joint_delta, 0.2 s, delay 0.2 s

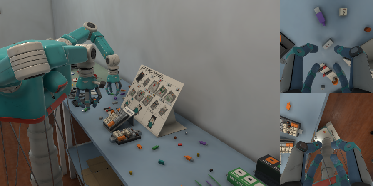R joints 105 66 -83 129 -71 81 69, 335 -185 262, 1 -1 -100, -97 -24 -1, 29, tips 0 -21 123, 22 0 123, 0 21 123, -21 0 123. L joints 63 99 -89 130 -99 59 88, 301 420 79, 1 0 -100, 75 66 0, 48, tips 0 30 123, 31 0 123, 0 -31 123, -31 0 123. Torso joints 437. Base. Camera 660 -1132 702, -11 92 -37, 99 12 1

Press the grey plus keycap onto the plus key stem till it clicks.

R499500499500499499500500t500500500i500500500m500501500r500500500 L480464471469460466512500t500501500i500500500m500500500r500500500 T501 B500500500
